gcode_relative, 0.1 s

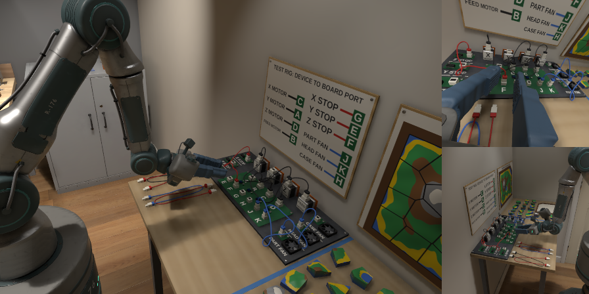R 516 270 100, 93 18 -33, 17 -98 -5, 29. Base. Camera 431 -500 628, 9 87 -49, 100 -8 5

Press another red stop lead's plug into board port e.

G91 G1 X-9.1 Y4.2 Z-12.8 A-2.3 B-0.9 C2.0 S28.9
